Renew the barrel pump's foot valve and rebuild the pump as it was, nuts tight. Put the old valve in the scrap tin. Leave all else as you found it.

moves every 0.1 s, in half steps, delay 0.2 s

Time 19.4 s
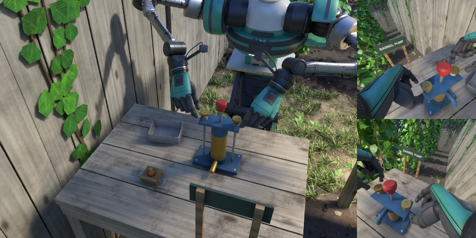C538 R514650455541591491479500402018t514524624i515571625m506543574r490540566l479539559e464584558 L549649433463591520548500588019t515477624i515430625m506456574r490460566l478461560e661617460

R561502483e513486454 L448502536
R531504463i502488499e518486447 L477502550t511488500
R491500440i501496499e517494449 L515500557t505490499
R467498459i500499500e505502482 L543498530t501498500
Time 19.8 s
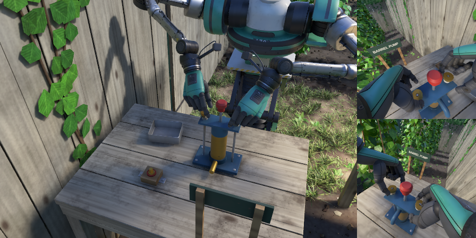C538 R526650452541591491479500402020t515523624i515572625m506543574r490540566l479539559e467581548 L539649439463591520548500588023t514481624i515429625m506456574r490460566l478461560e654617458

R454498494i500501500 L554500494t499501500
R440500511t497502500i499501501 L555500474
R436500511t492506499 L556502469
R461500506t494512499 L533502486t499501500i500512499
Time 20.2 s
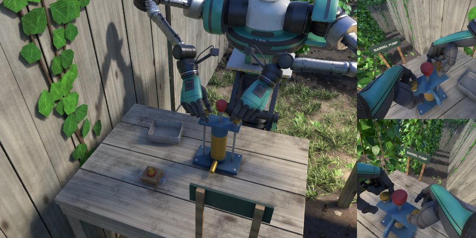C538 R520650446542591492479500402025t522517625i516571625m506543574r490540566l479539559e467582546 L546649444462590520548501588023t517477624i517420626m506456574r490460566l478461560e661617460

R486500503t498506500 L512500493i500505499
Rt501501500 Li500501500
Li500499500
hold
